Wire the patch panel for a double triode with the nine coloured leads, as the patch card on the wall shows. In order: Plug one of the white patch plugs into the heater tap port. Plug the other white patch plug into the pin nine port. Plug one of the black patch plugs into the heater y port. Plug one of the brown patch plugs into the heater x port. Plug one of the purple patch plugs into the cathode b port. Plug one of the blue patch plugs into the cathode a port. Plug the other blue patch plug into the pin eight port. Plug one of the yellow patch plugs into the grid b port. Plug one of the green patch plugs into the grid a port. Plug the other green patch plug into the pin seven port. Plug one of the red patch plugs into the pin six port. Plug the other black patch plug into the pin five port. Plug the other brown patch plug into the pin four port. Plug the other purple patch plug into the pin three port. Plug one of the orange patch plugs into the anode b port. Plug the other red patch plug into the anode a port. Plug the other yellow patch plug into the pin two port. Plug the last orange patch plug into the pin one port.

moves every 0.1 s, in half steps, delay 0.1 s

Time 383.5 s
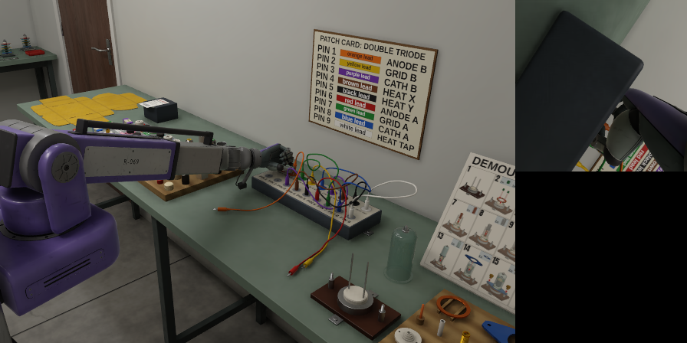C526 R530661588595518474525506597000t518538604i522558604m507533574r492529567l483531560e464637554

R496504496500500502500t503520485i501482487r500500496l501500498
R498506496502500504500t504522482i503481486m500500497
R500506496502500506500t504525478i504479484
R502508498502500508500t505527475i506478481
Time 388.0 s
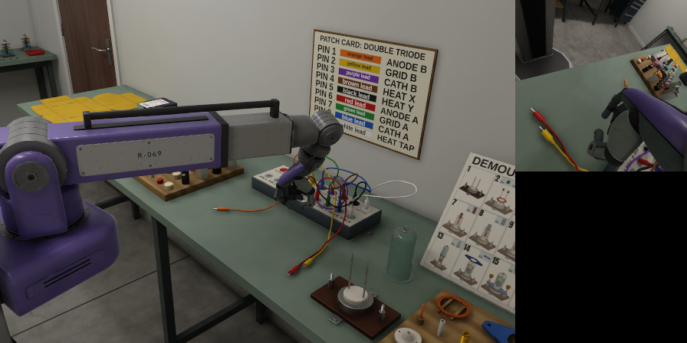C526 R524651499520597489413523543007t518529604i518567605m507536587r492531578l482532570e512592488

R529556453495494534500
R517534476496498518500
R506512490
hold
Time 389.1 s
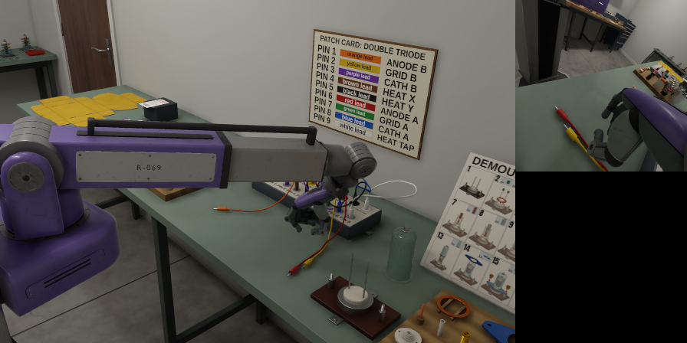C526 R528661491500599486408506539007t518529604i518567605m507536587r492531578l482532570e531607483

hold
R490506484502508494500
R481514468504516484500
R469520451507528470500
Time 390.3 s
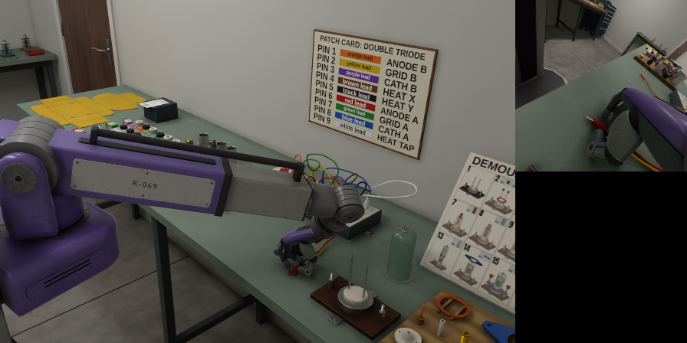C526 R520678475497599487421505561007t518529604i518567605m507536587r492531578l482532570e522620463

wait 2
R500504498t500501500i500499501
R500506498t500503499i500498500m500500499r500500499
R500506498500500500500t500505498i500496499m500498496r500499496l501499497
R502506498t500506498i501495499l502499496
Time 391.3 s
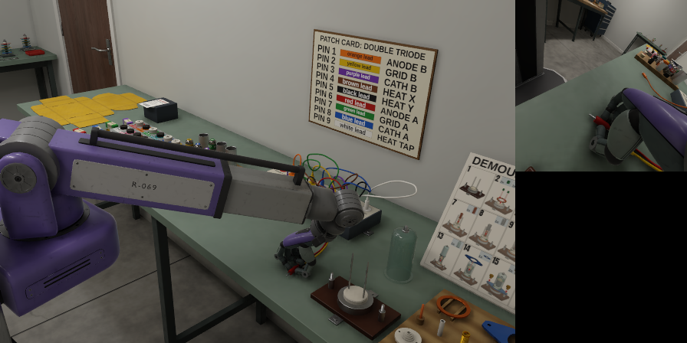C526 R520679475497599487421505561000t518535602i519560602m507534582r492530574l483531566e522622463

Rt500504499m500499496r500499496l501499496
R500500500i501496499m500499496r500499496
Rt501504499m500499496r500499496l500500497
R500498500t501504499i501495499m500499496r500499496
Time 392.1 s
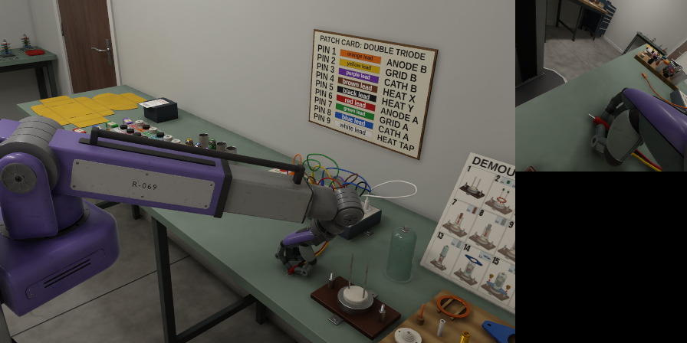C526 R520678475497599487421505561000t518537603i519559604m507532572r492528566l483530558e522621464

R498472498m500501498r499500497l501501500
R498472498
R500476500
R500480500
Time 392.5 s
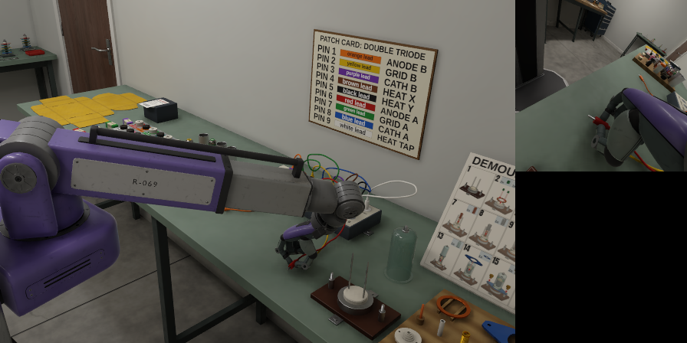C526 R520673475497599487421505561000t517537604i519558603m507533570r492528564l483531557e521617463

hold
hold
hold
R498482504498502496500
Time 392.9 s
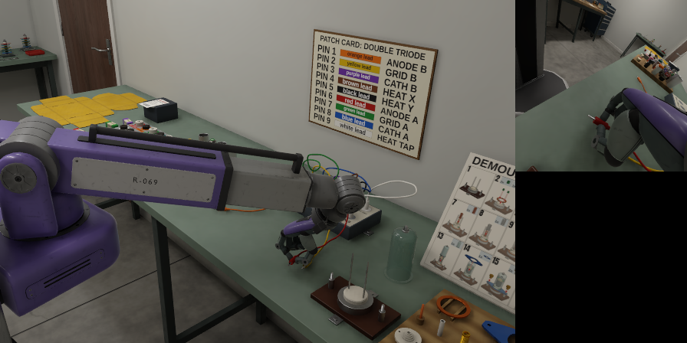C526 R520671475497599487421505561000t517537604i519558603m507533570r492528564l483531556e521615463

R498462508498508488500
R496440518496516478500
R493428526497524470500
R493426534497532466500
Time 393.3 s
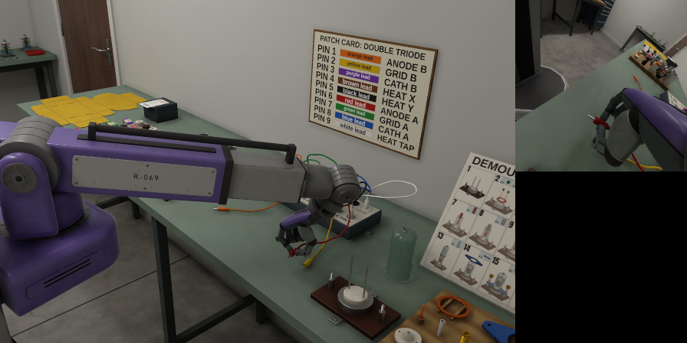C526 R520665477504599486425512565000t517537604i519558603m507533570r492528564l483531556e517608464

R497430538499538462500
R503436544503542462500
R507442552509544462500
R515450558513546466500
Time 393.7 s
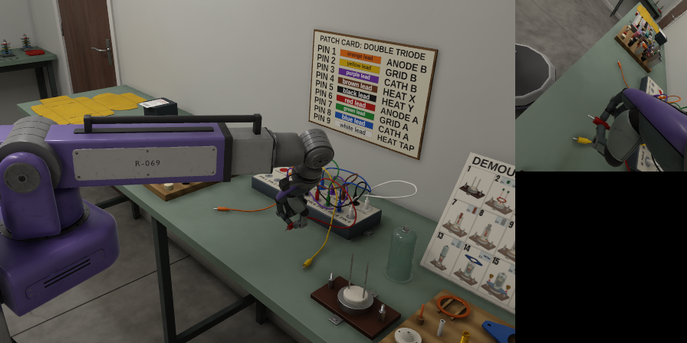C526 R520650484524595481449529581000t517537604i519558603m507533570r492528564l483531556e501593468

R523454567517548470500
R528458571521548476500
R526462571522546482500t502506496i501495498l500500501
R520464574526546491500
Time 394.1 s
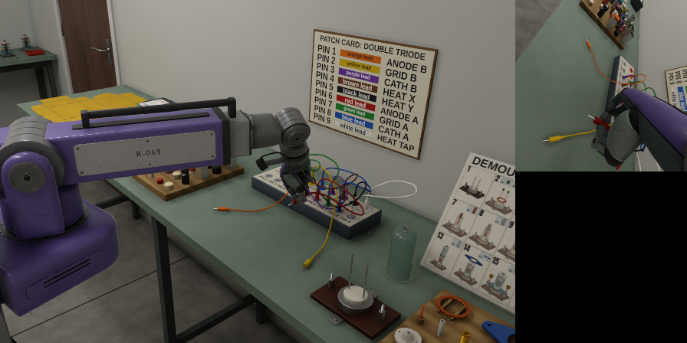C526 R524640497536591480484527595000t517537604i519558603m507533570r492528564l483531556e490586474

R512464576530546499500
R502464576532548507500
R492466574532546515500
R482470572530546521500
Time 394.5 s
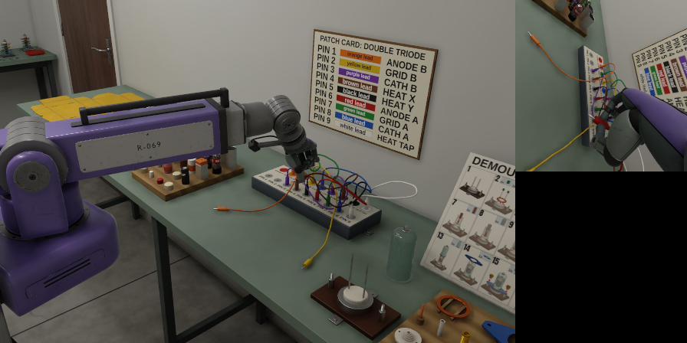C526 R527633512532594485517509598000t518537603i520559604m507533570r492528564l482531557e487583482

R475474565529544525500
R467476563527544529500
R463480561527542533500
R461484561527540535500
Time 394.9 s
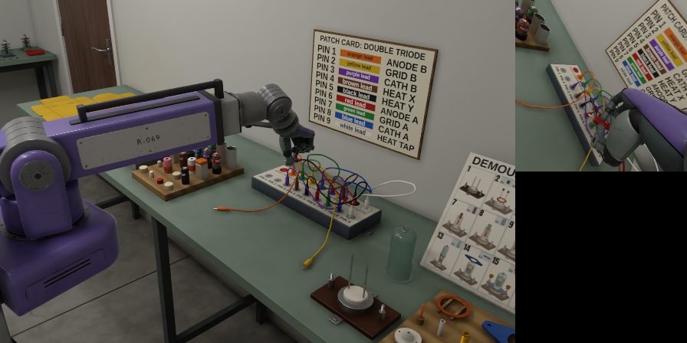C526 R521628527513599497547496588000t518537603i520559604m507533570r492528564l482531557e483580490

R459488563525540533500
R457490565525538533500
R454492567523534529500
R455494565521528524500
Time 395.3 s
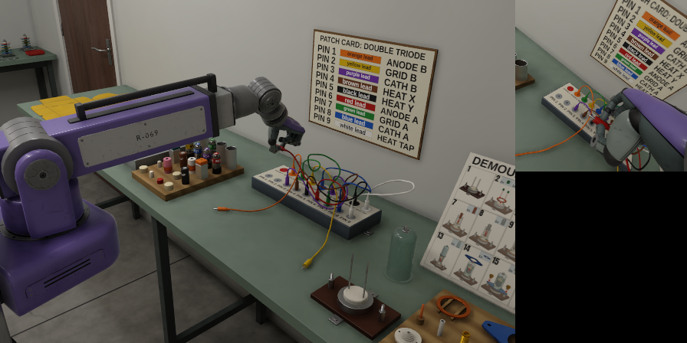C526 R512625541491599514570496571000t518537603i520559604m507533570r492528564l482531557e479579497

R450496567518520520500
R450498567510506512500
R452500569504494506500
R458500573502486502500
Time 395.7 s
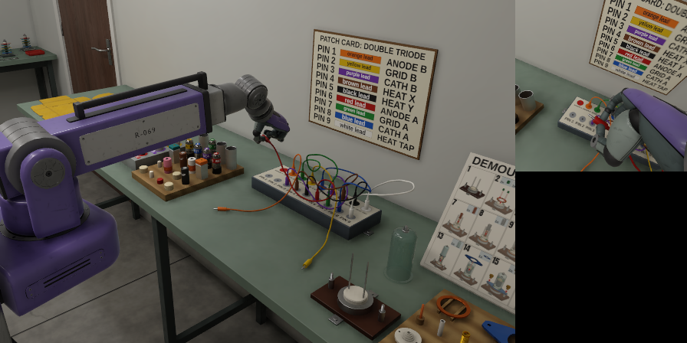C526 R502625555480594527580499560000t518537603i520559604m507533570r492528564l482531557e472580506

R464500575502484500500
R470500577500486500500
R474500579500486500500
R478500574500488502500
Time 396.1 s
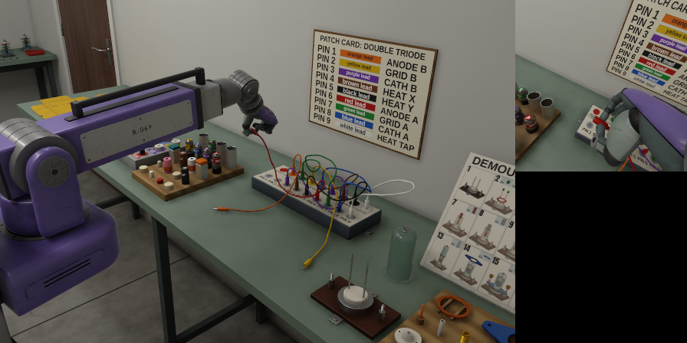C526 R494625570477594525574500568000t518537603i520559604m507533570r492528564l482531557e470580518

R483498558502490502500
R489498534
hold
hold
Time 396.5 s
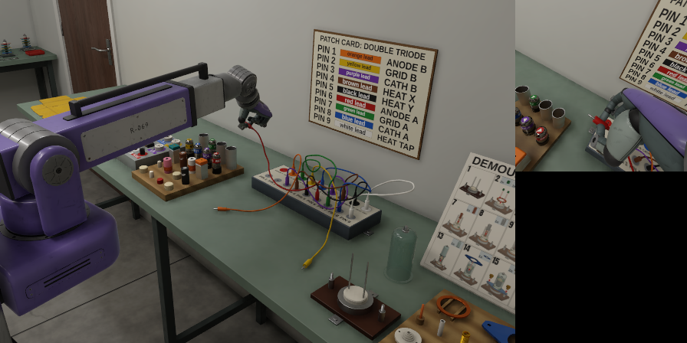C526 R490625583475594523569500572000t518537603i520559604m507533570r492528564l482531557e470580529

hold
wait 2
R500498496
hold
hold
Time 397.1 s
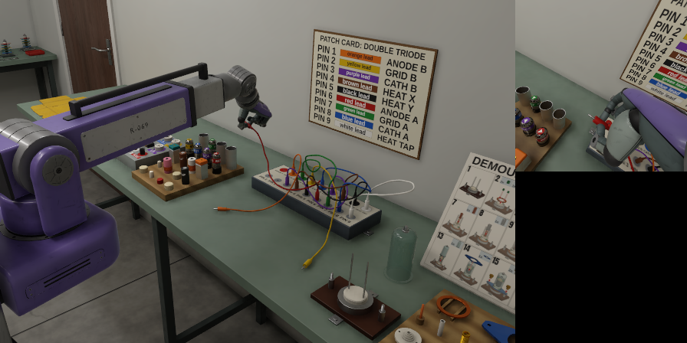C526 R490625583475594524569500572000t518537603i520559604m507533570r492528564l482531557e470581529

hold
R512496506500496488500
R524496515501490474500t500505498i500494497r500501499
R529496523501484460500
R529496525501480450500
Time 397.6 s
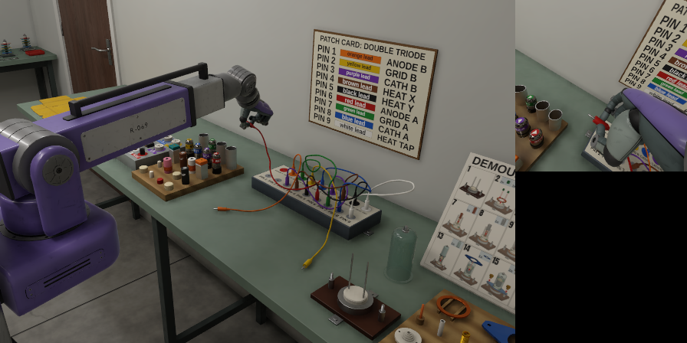C526 R493625584482596523566495575000t518537603i519559604m507533570r492528564l482531557e470581530

R525498523501480444500
R522500520497482442500
R522502518495484442500
R520504518491484442500
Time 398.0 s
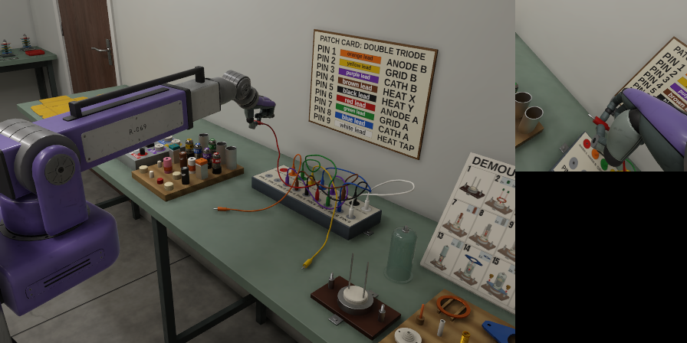C526 R499625589514596522550474583000t518537604i519558604m507533570r492529564l483531557e466584533

R520506516489486442500
R520506514487488442500
R520508514485490444500
R520512514481492444500
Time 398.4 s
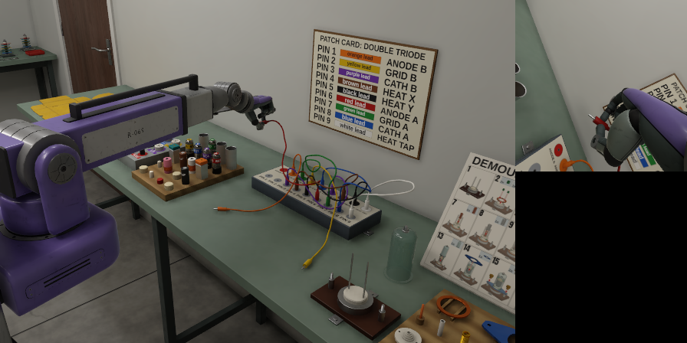C526 R505626593549585519528464589000t518537604i519558604m507533570r492529564l483531557e461591536

R520514516479494444500
R522516514477498443500
R524520513475500445500
R524522513473502445500
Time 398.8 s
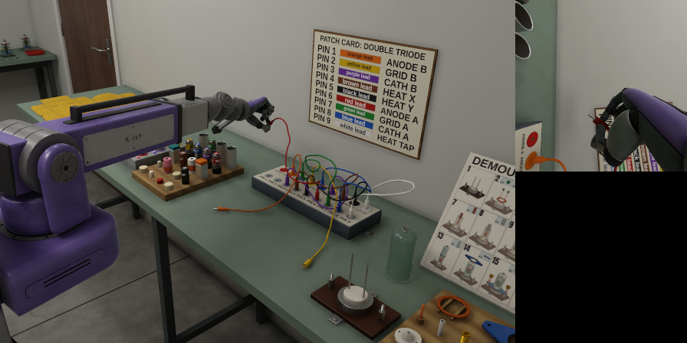C526 R510628596578562511510469595000t518537604i519558604m507533570r492529564l483531557e457600542

R526528511471504445500
R528536509469506447500
R530548507471506457500
R534560503477506469500
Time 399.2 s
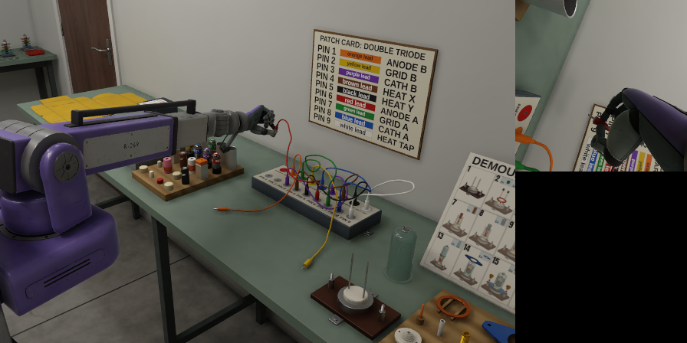C526 R516634599595530500504486599000t518537604i519558604m507533570r492529564l483531557e456613549

R534570495484506484500
R528570489490506494500
R516560484494504502500
R508542486494502504500
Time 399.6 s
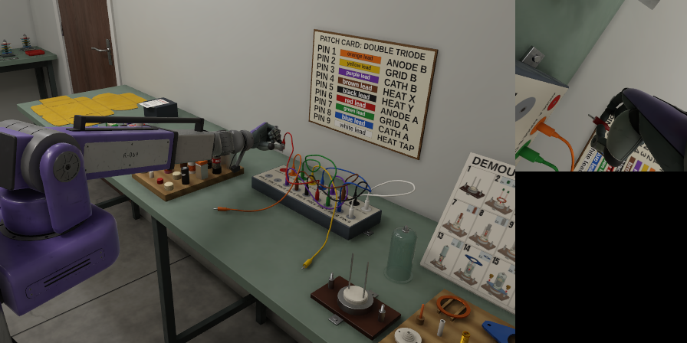C526 R522647598598516493507498600000t518537604i519558604m507533570r492529564l483531557e460628553

R502522490
hold
hold
hold
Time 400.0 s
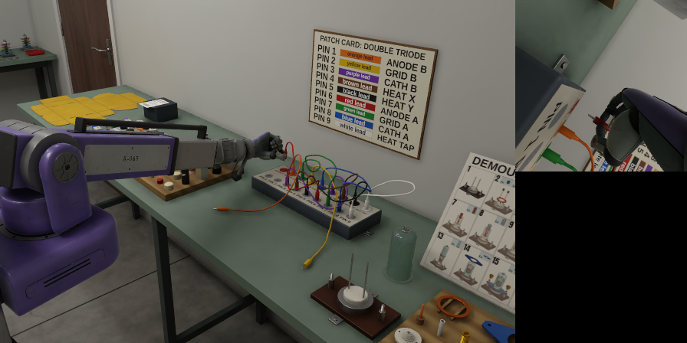C526 R523653597598517492508501600000t518537604i519558604m507533570r492529564l483531557e460632552

hold
R502516498
R502532498
R502532498
R500522496
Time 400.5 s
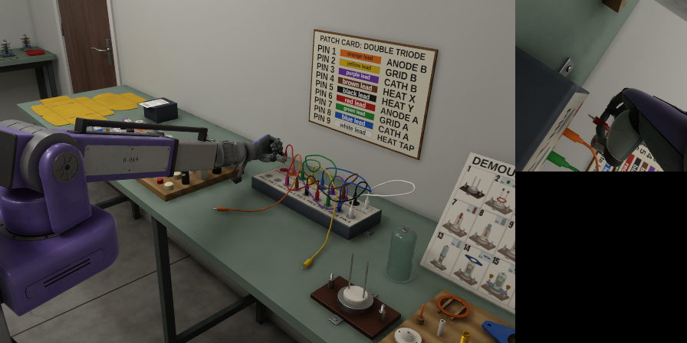C526 R523656597598517492508501600000t518537604i519558604m507533570r492529564l483531557e461634553

R500512496
R500508498
R500504498
R500502498
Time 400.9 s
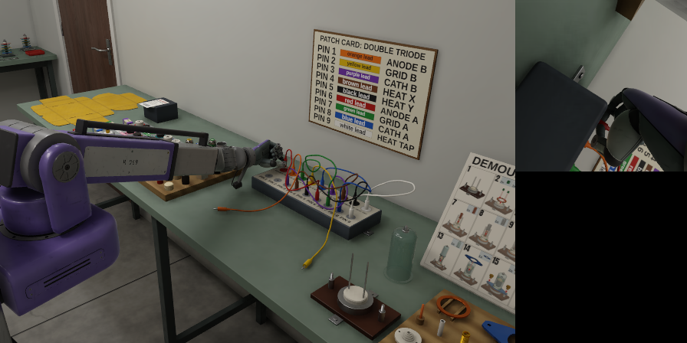C526 R523660597598517492508501600000t518537604i519558604m507533570r492529564l483531557e461638553

hold
R500500498
hold
hold
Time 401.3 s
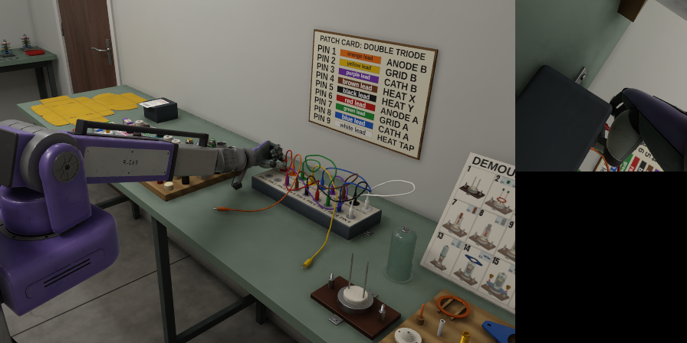C526 R523660597598517492508501600000t518537604i519558604m507533570r492529564l483531557e461638553

hold
Rt502513493i503488492m500500503r500501500l501500502
R498500498t503522484i505480483r500501501l501500503
R496500498t505528477i507476476m500500502r500500499l501500502
R496500498m500500499l501500500
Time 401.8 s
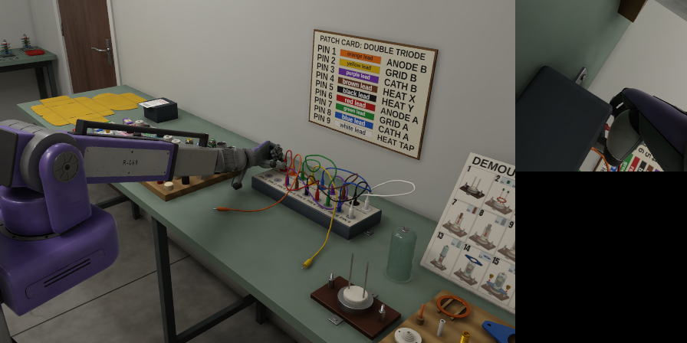C526 R523660597598517492508501600000t518538604i519557603m507533572r492529565l483531558e461638553

R498502498500500502500t505529476i506477479
R498506498502500506500m500500498
R498508498502500508500t505528475i506477478
R500510498500500508500
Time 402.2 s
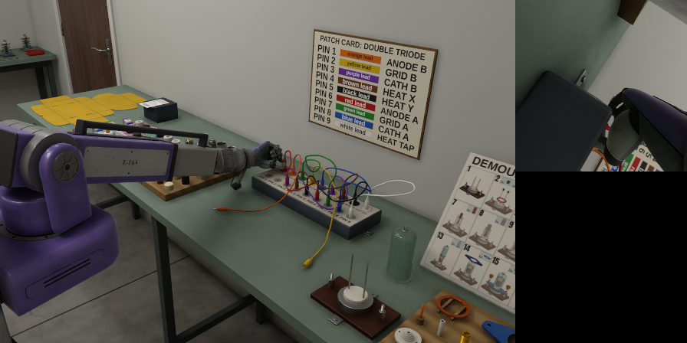C526 R523661597598519492508500600000t517539604i519557603m507533571r492529565l483531557e461638553

R500508498500500508500
R500510498502500508500
R500510498502500506500
R502512498500500504500
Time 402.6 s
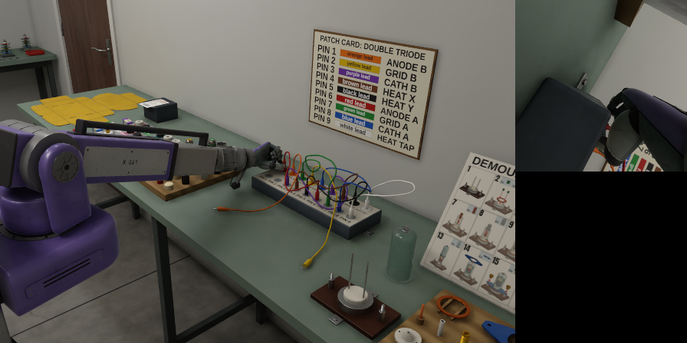C526 R523663597597524492508500600000t517539604i519557603m507533570r492529565l483531557e461638553

R502514498
R502512498
hold
R502510500
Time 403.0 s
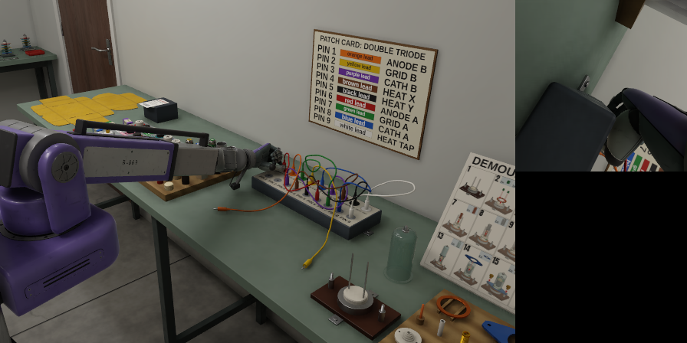C526 R523664597596526492508500600000t516539604i519557603m507533570r492529565l483531557e461638553

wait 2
R502506500t503516488i503486490
R502504500t500499500i500499500r500500501l500500501
R502502498i500501500r500500501l501500500
Rr500500499l501500500
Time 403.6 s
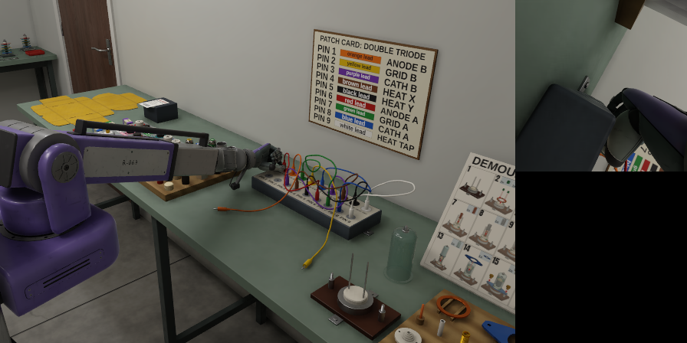C526 R522664597596526492508500600000t515538605i519557603m507533570r492529565l483531557e461638553

R504500498t501500499i500501500r500500499l500500499
Rt501499500i500501501
Rt501495500i499505501m500500501r500500501l500500501
Rt501491501i498509502m500502505r499500503l500500502
Rt501490501i498509502m500500508r499501509l500501507
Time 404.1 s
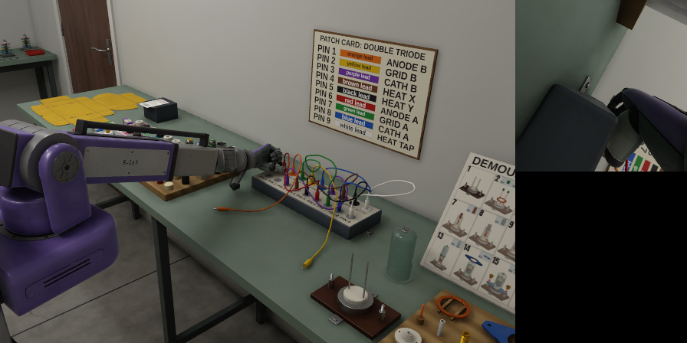C526 R523664597596526492508501600000t516534605i519561604m507533571r492529565l483531557e461638553

Rt501495500i499504501m499502512l500501510
Rt501500499r500501506l500500506
R498496498i500499500m499502505r500501503l500501505
R488482498i500499500m500501503r500501503
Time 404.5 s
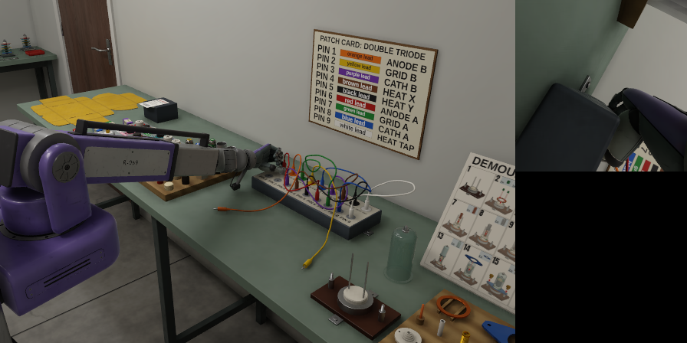C526 R523664597596526492508501600008t517528605i517568605m506534583r492530574l482531565e461638553

R476462495500498502500m500501503
R465438475496494506500m500501503r500501502l500501502
R461424453490490512500l500500502
R470436431484486518500m500501502l500500503
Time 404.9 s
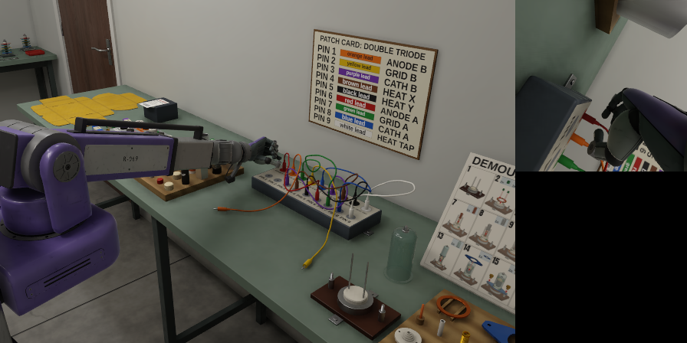C526 R518656594596528494505503600007t517529604i518567605m506535586r492531577l482533568e458631550

R482452424480484522500m500501501
R492462420478484522500
R498468424478484522500
R502476426475484523500
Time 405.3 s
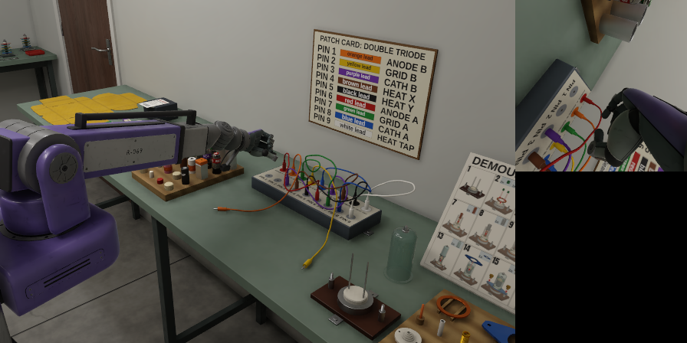C526 R514647579591541499493517598007t517529604i518567605m506536587r492532578l482532570e457614535

R502480430475484525500
R506482420471480531500
R510482400465472543500
R515482382459464553500
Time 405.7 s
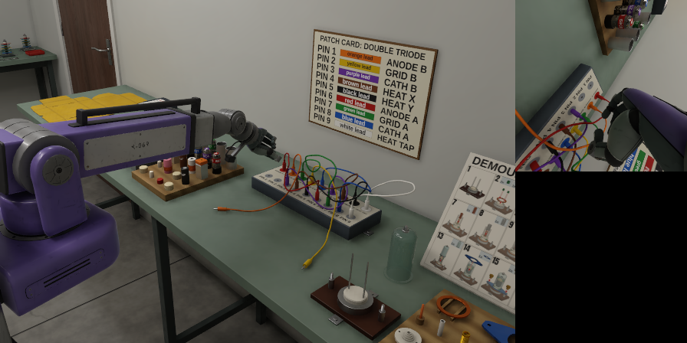C526 R514644564582557501476532592008t517529604i518567605m506536587r492532578l482532570e463602522

R519486376459460559500
R527492377461460563500
R533496375464462567500
R537502375468466567500
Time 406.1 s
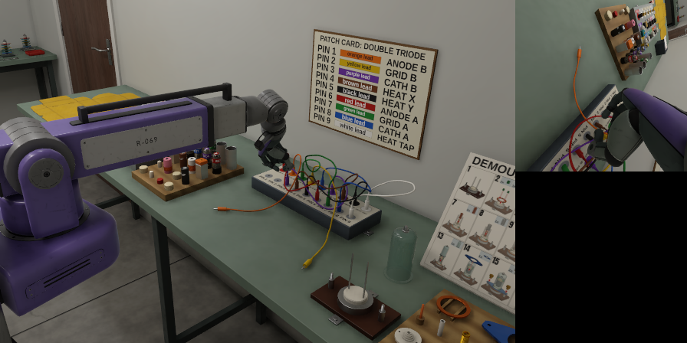C526 R517642540553585501439537570008t517529604i518567605m506536587r492532578l482532570e486588509

R539510377472472567500
R543518379477482559500
R547524381483494548500
R549532381487506534500
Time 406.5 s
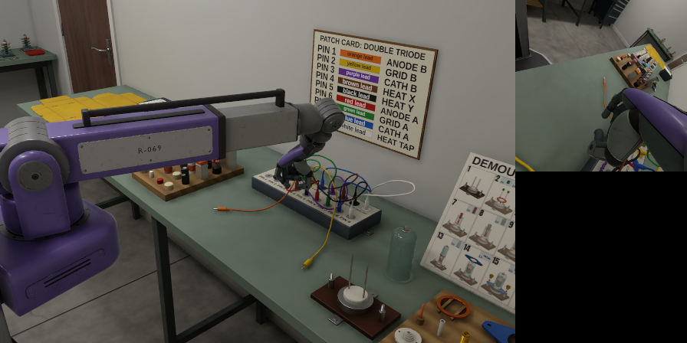C526 R523645516514599493416516552008t517529604i518567605m506536587r492532578l482532570e516589499

R549540385492514522500
R548544399494518514500
R542542425494516510500
R531530453494512506500
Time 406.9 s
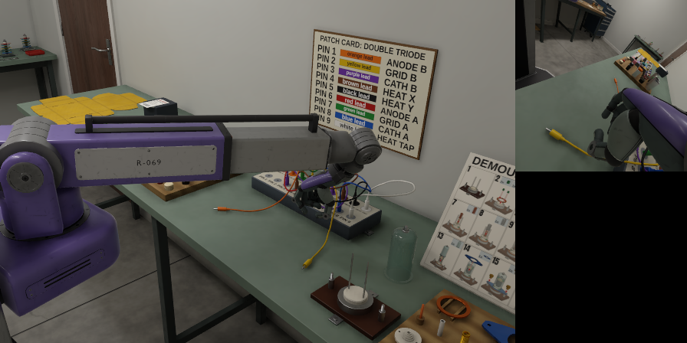C526 R533653495499599489420505559008t517529604i518567605m506536587r492532578l482532570e532598482

R515516476
hold
hold
R500498500
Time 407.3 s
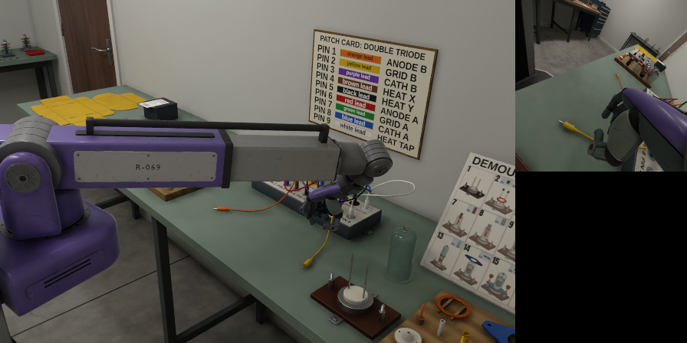C526 R535656490496599487422505562008t517529604i518567605m506536587r492532578l482532570e537603476

hold
hold
R498498502
hold
R498500502
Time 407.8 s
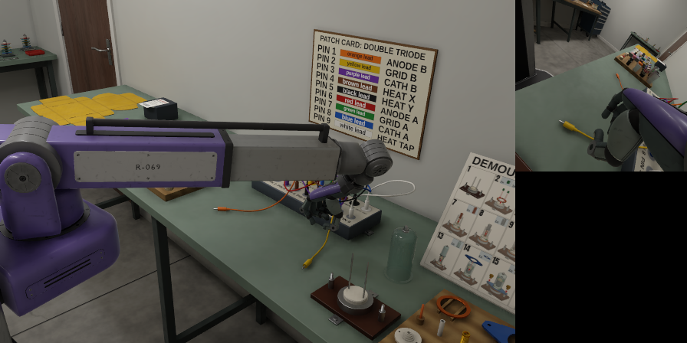C526 R536656491496599487422505562008t517529604i518567605m506536587r492532578l482532570e537602477

R498500500
hold
hold
R492510492
R484524482
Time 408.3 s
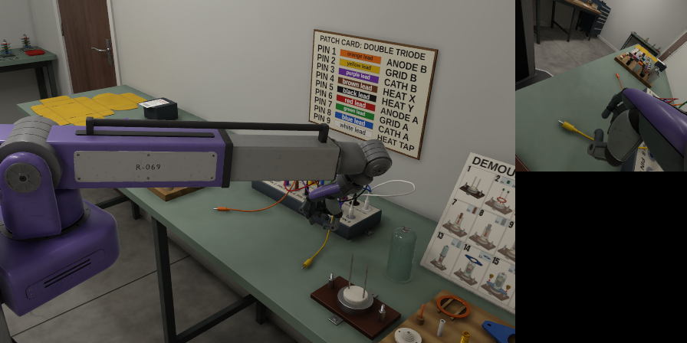C526 R535656491496599487422505562008t517529604i518567605m506536587r492532578l482532570e537603477

R477544471502498500500
R471556465502494498500
R473564467500494498500
R479564476498494500500
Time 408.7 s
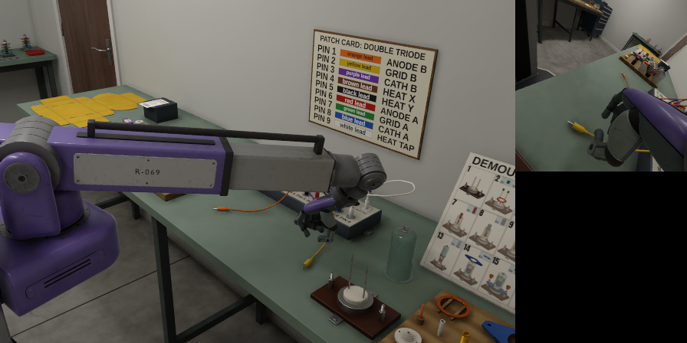C526 R532664486497599488421505561008t517529604i518567605m506536587r492532578l482532570e533609473

R490556486
R496542496
R498528500
R498520500
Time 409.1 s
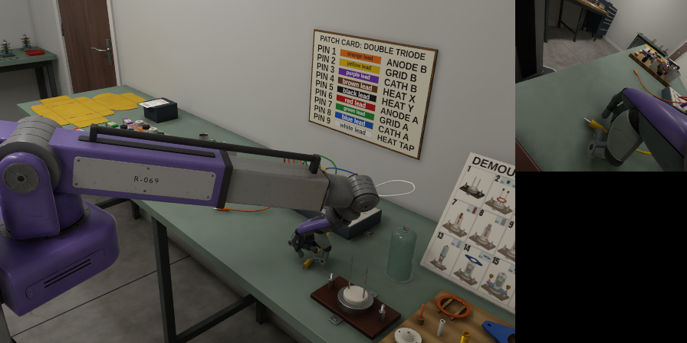C526 R529676483497599487419505559008t517529604i518567605m506536587r492532578l482532570e531619471

hold
hold
hold
R500504498t500501500i500499500
R500508500t500503499i500496499m500499498r500499498l500500499
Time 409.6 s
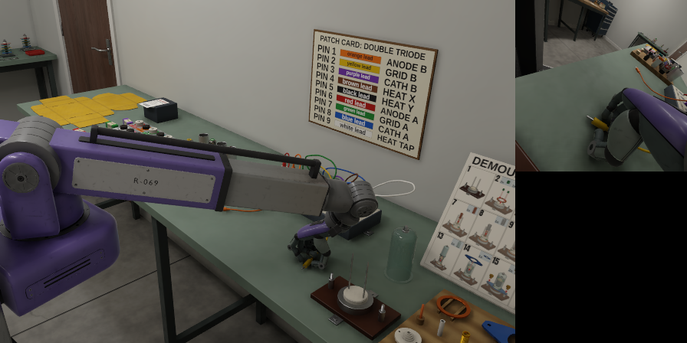C526 R529678483497599487419506559007t517529604i518567605m506536587r492532578l482532570e531621471

Rt501506498i501494498m500498496r500499496l501499496
Rm500498496l502499496
Rt500505498i500496499m500498496r500499496l502499496
Ri500498500m500498496r500499496l502500496
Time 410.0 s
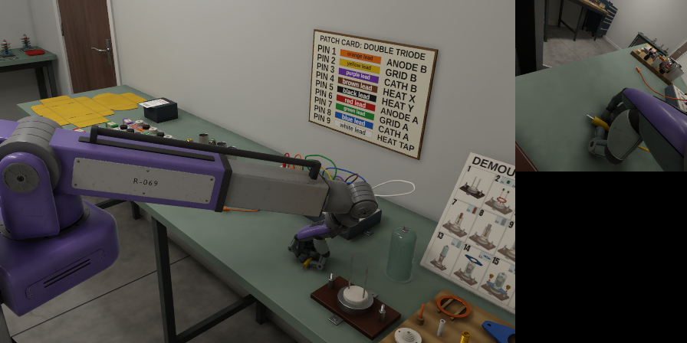C526 R529679483497599487419505559000t518534603i519561602m506535583r492531575l483531567e531622471

Rt500503499i500498500m500499496r500499496l501499496
Rt500503500i500497500m500499496r500499496l501499496
Rt500504500i500496500m500499496r500499496l500499496
R500500498t500504499m500499496r500499496
